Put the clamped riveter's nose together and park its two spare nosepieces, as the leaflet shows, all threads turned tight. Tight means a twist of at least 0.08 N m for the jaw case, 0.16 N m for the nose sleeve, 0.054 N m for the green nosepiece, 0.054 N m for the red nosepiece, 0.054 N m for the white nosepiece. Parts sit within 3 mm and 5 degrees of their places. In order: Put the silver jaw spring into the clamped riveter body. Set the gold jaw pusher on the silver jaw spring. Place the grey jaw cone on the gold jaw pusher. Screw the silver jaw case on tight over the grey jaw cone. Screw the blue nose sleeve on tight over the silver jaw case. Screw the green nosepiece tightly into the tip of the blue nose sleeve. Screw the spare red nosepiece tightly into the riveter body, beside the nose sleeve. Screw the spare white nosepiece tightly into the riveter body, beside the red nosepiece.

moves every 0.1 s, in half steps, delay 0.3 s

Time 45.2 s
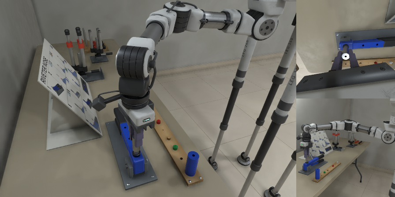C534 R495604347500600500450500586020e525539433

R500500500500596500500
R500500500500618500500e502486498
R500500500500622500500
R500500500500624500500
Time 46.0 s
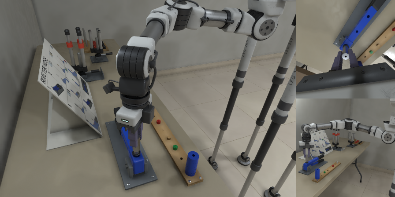C534 R495604348500600500564500577020e525535432

R500500500498624500500
R500500500498624500500
R500500500500624500500e505482495
R500500500500624500500
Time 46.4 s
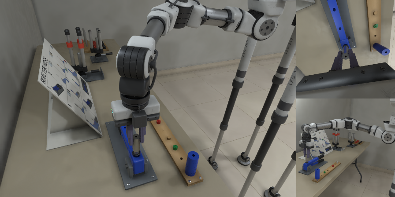C534 R495604348500600500600500498020e526533432

R500500500500624500500
R500500500500624500500
R500500500500624500500
R498502500500624500500
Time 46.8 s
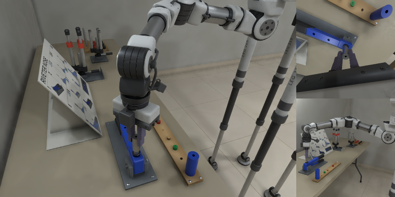C534 R495604348500600500562500421020e527530431

R498502500498624500500
R498502500498624500500
R498500500500624500500e509478491
R500500500500624500500
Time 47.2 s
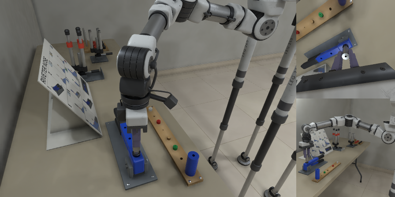C534 R495604348500600500478500402020e528527430

R500500500500616500510
R500500500500574500500
R500500502500530500500
hold
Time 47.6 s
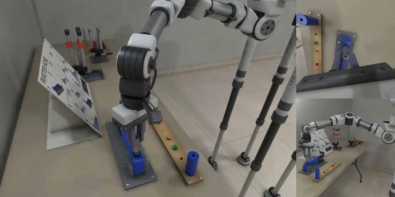C534 R495604348500600500416500446020e529523428

hold
hold
R500500498500450500500
R500500500500400500500
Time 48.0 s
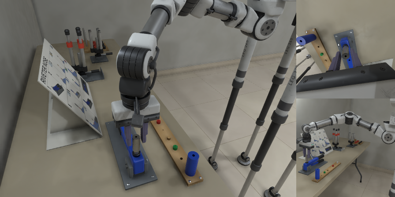C534 R495604348500600500406500466030e529522428

R500502500500378500500
R500502500500376500500
R500500498500376500500
R500500500500376500500
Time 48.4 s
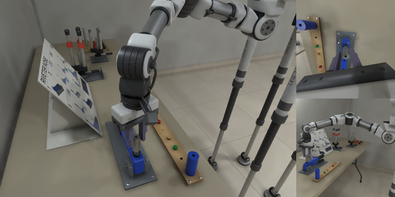C534 R495604348500600500447500415030e528525430

R500500500500376500500
R498500502500376502500
R500500500500376502500
R500500500500376500500
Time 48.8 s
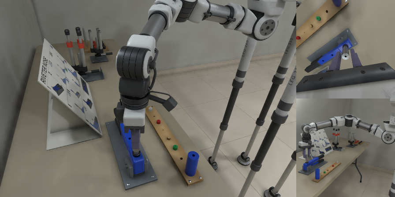C534 R495604348500600500522500402030e527529431

R500500500500376500500
R500500500500378500500
R500500500500376502500
R500500500500376500500
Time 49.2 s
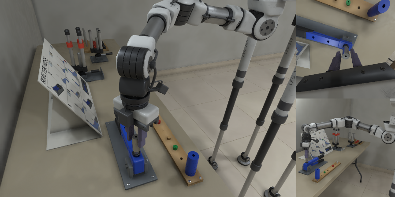C534 R495604348500600500590500456030e526532432

R500500500502376500500
R500500500500376500500
R500500500500376500500
R500500500500376500500
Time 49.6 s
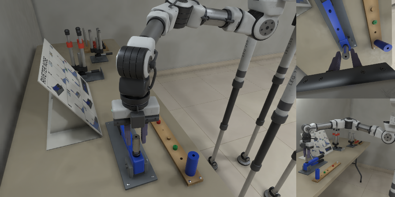C534 R495604348500600500586500552030e525535432

R500500498500376500500
R500500500500376502500
R500500500500378502500
R500500500500386500481
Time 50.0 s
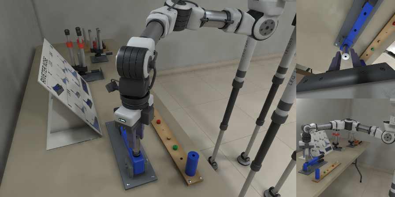C534 R495604347500600500514500599030e525537433

R500500500500426500500
R500500500500470500500
R500500500
hold
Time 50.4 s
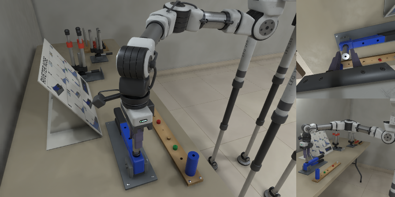C534 R495604348500600499452501588030e525539433

hold
R500500500500508500500
R500500500500550500500e501488494
R500500500500594500500
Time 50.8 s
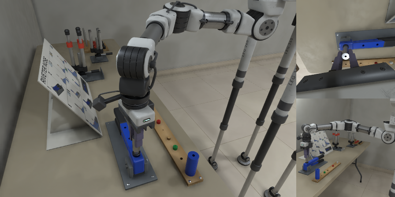C534 R495604347500600499450501587020e525539433

R500500500500618500500
R500500500500622498500
R500500500500624498500
R500500500500624500500
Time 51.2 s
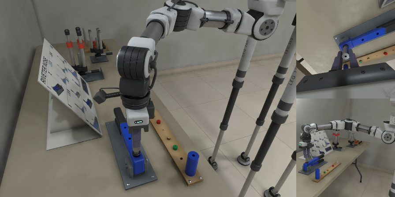C534 R495604348500600500503500600020e525537433

R500500500500624500500
R500500500500624500500
R500502500500624500500
R500502500500624500500
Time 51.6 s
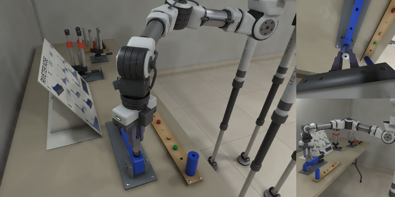C534 R495604348500600500586500551020e525535432

R500502500500624500500
R500502500498624500500
R500502500498624500500
R500502500500624500500
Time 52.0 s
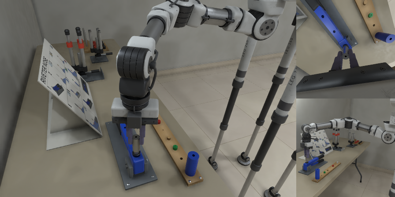C534 R495604348500600500594500466020e526533432

R500502500500624500500e507478493
R500502500500624500500
R500502500500624500500
R500502500500624500500
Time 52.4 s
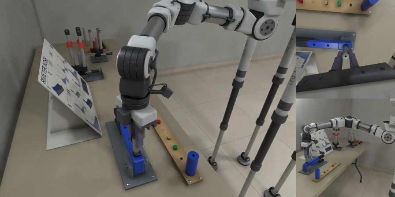C534 R495604348500600500543500410020e527529431

R500502500498624498500
R500502500498624500500
R500502500500624500500
R500502500500616500510
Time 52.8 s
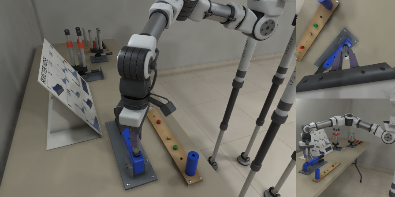C534 R495604348500600500457500410020e528526430

R500502500500574500500
R500502500500530500500
R498500500
hold
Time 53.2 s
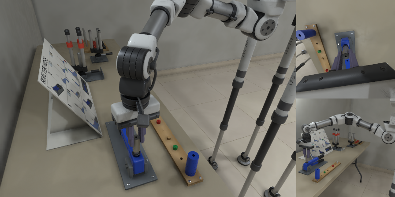C534 R495605348500600500406500466030e529523428

hold
hold
R500500500500452500500
R500500500500406500500
R500500500500386500500
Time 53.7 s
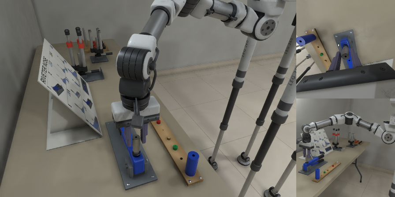C534 R495605348500600500407500464030e529523428

R500500500500386500500
R500500500500384500500
R500500500500384500500
R500500500500384500500
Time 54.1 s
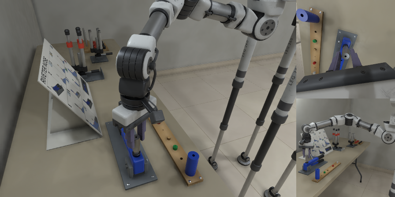C534 R495605348500600500462500408030e528526430

R500500500500384502500
R502500500500386502500
R500500500500386500500
R500500500500384500500
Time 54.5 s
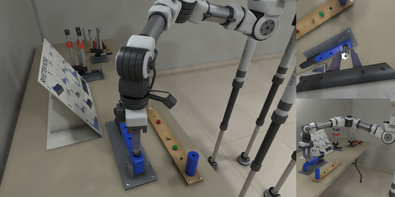C534 R495605348500600500543500410030e527530431

R500502500500384500500
R500500500500384500500
R500500500500384502500
R500500500500384502500
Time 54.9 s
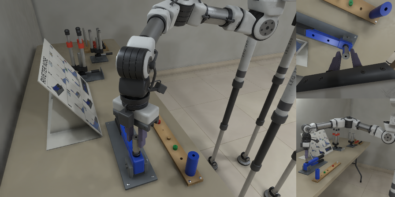C534 R495605348500600500595500470030e526533432

R500500500500384500500
R498500500502386500500
R500500500502386500500
R502500500500384500500
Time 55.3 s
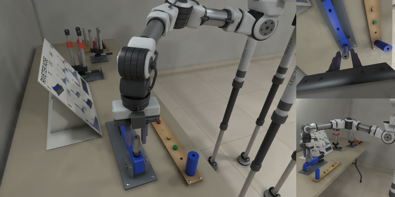C534 R495604348500600499591500542030e525535433

R500500500500384500500
R498500500500384500500
R500500498500384500500
R500500500500384500500
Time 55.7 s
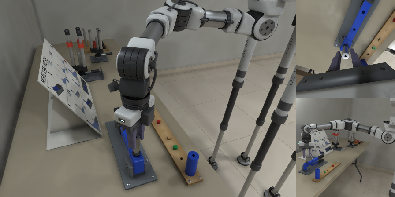C534 R495605348500600500531500595030e525537433

R500500500500392500481
R500500500500430500500
hold
hold
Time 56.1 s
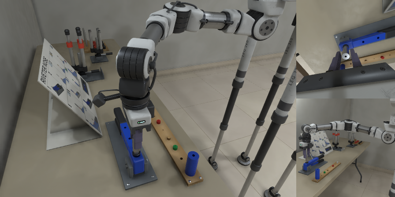C534 R495604347500600500452500588030e525539433

hold
hold
R500500500500508500500
R500500500500546500500
R500500500500588500500e502486500
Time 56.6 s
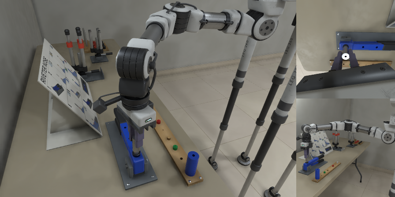C534 R495604347500600500442500582020e525539433

R500500500500610500500
R500500500500614500500
R500500500500616500500
R500500500500616500500
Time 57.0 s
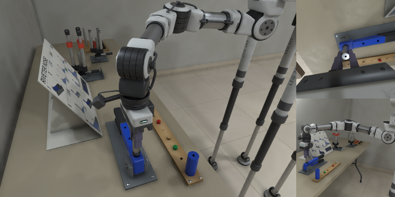C534 R495605348500600500480500598020e525537433

R500500500500616500500
R500500500500616500500
R500500500500616500500
R500500500500616500500
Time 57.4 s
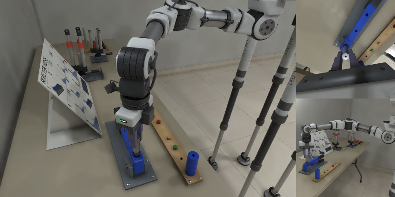C534 R495605348500600500567500574020e525536432

R500500500498616500500
R500500500498616500500
R500500500500616500500
R500500500500614500500
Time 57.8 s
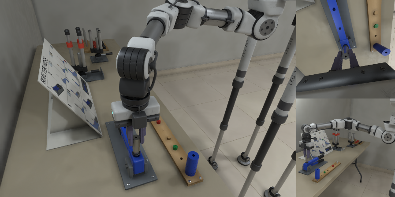C534 R495605348500600500599500511020e525534432

R500500500500616500500
R500500500500616500500e505482493
R500500500500616500500
R500500500500616500500
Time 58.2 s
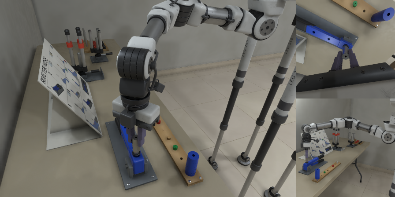C534 R495605348500600500568500427020e526531432

R498500500500616500500
R498500500498614500500
R498500500498616500500
R500500500500616500500
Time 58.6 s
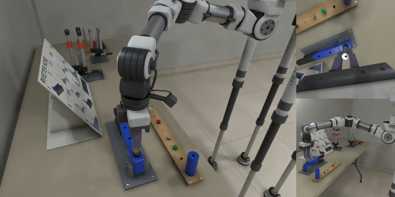C534 R495605348500600500502500400020e527528430

R502500500500616500500
R502500500498608500510
R500500500498572500500
hold
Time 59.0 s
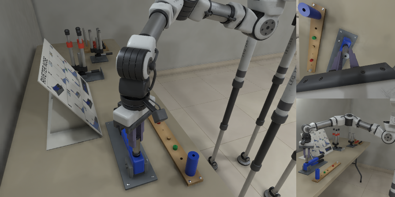C534 R495605348500600500421500438021e528525429

hold
hold
R500500500500500500500
hold
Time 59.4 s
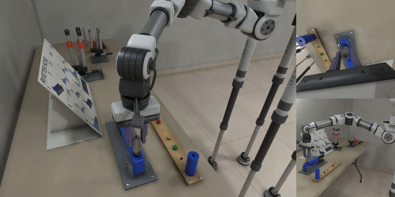C534 R495605348500600500406500466030e529524429

hold
R500484500500474500500
R500466500500444500500
R500446500500416500500
R504440501500400500518
R529460498500390500500
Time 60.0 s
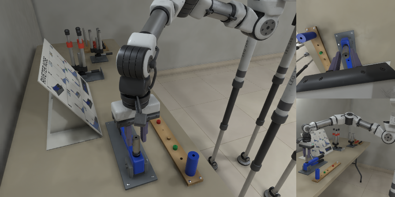C534 R495600348500600499418500443030e529523430

R557488499500388500500e500486516
R583514497500388500500
R600528495500390500500
R608540494500390500500
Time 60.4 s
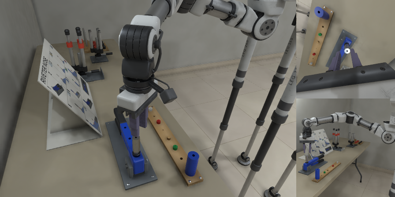C534 R503594347500600500482500402036e529520433

R606546494500390500500
R598552495500390500500
R588556495500392500500
R561552497500408500500
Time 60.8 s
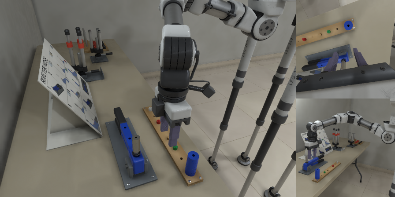C534 R525602346500600500558500418048e528522435

R535540497500428500500
R512522500500460500500
R504508501500484498500
hold
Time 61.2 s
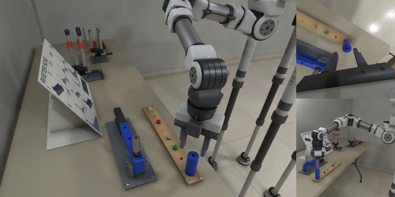C534 R536612346500600500594500467048e527528433

R500500500500502500500
hold
hold
hold
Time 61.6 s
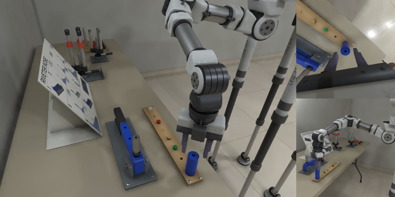C534 R536612346500600500595500469048e526529433

R498512500
R498526500
R500536500
R500536500
R500526500
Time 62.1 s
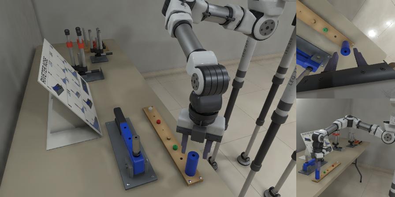C534 R536616346500600500595500468048e526530432

R500512500
hold
hold
R500500500500500500474
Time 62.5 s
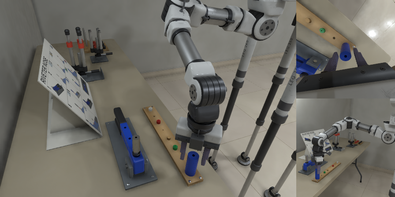C534 R536620346500600500595500468048e526533431

hold
hold
hold
hold
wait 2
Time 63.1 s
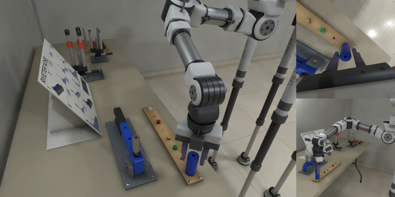C534 R536620346500600500595500468031e526533431

hold
R500486500500474500500
R496466499500444500500
R482440501500416500500
R465420503500400500500
R445412504500392500500
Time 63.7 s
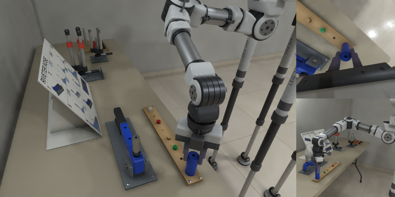C534 R536617346500600500599500487031e526532432

R435414502500388500500
R425420503500388500500
R420426504500388500500
R414432505500388500500
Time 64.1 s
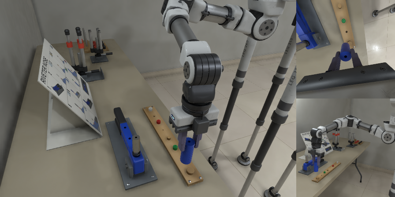C534 R528602346500600500587500549031e526528436

R412438505500388502500
R411454503500388502500
R417472503502392502500
R441498503502406502500
